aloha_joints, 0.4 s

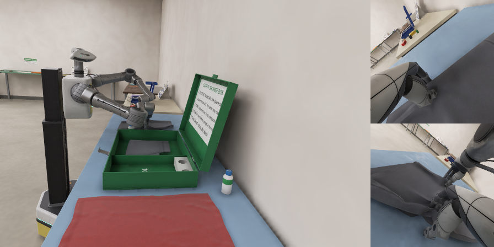R joints 58 52 -65 123 78 -52 -7, 525 -46 17, 1 3 -100, 8 100 4, 53, tips 13 16 135, 25 85 135, 6 85 135, -11 86 131. L joints 97 41 -106 96 -95 89 -29, 567 152 24, -1 -8 -100, -20 -98 8, 0, tips 19 -50 130, 20 -66 135, 6 -65 134, -11 -61 132. Torso joints 626. Base. Camera 147 -1758 557, 38 89 -26, 92 -37 8
[1.701, 0.709, -1.844, 1.668, -1.662, 1.545, -0.498, 0.00, 0.019, -0.050, 0.130, 0.020, -0.066, 0.135, 0.006, -0.065, 0.134, -0.011, -0.061, 0.132, 1.016, 0.907, -1.133, 2.149, 1.354, -0.914, -0.115, 0.51, 0.013, 0.016, 0.135, 0.025, 0.085, 0.135, 0.006, 0.085, 0.135, -0.011, 0.086, 0.131, 0.626, 0.000, 0.000, 0.000]

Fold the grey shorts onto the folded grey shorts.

[1.701, 0.709, -1.844, 1.666, -1.661, 1.545, -0.500, 0.00, 0.022, -0.079, 0.112, 0.021, -0.041, 0.124, 0.006, -0.054, 0.129, -0.011, -0.061, 0.132, 1.018, 0.896, -1.139, 2.142, 1.348, -0.919, -0.110, 0.38, 0.014, 0.030, 0.133, 0.025, 0.078, 0.135, 0.007, 0.082, 0.135, -0.011, 0.080, 0.131, 0.625, 0.000, 0.000, -0.001]
